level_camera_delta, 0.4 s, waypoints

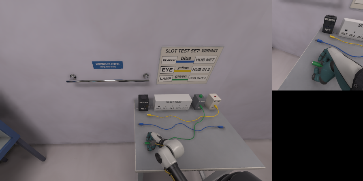R 71 710 342, -50 87 -1, -2 0 100, 15, tips 18 26 106, 17 68 107, 7 44 74, -10 40 66, -21 39 59. Base. Camera 706, 0 62 78, 100 0 0

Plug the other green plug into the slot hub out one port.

R500502499500500500492t500505501i500494500m500500500r500500500l500500500 B500500500
